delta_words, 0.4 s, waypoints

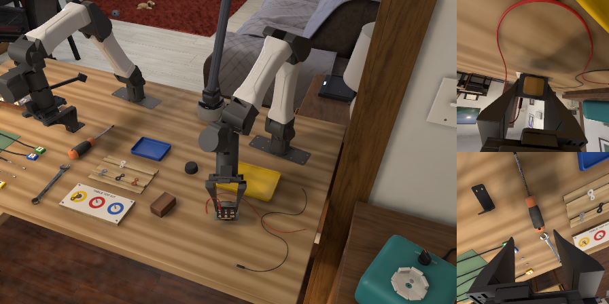R -478 745 1014, 11 99 -5, 82 -12 -56, 75. L 8 813 733, -2 74 -67, 100 -2 -4, 51. Camera 859, 1 65 76, 100 -2 0

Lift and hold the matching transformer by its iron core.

R right 52 near 35 tipnear 2 cw 9 tipright 8 L left 26 up 39 away 15 cw 14 close 10
